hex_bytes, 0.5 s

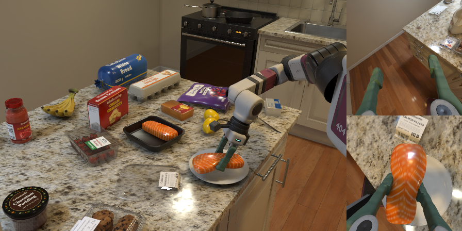R 158 646 908, -38 91 -13, -12 8 99, 43. L 254 253 278, -70 57 -43, -49 5 87, 100. Camera 709, 1 47 88, 100 -2 0

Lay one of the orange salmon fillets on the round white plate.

7228139328327C280B99E800800800800800800000
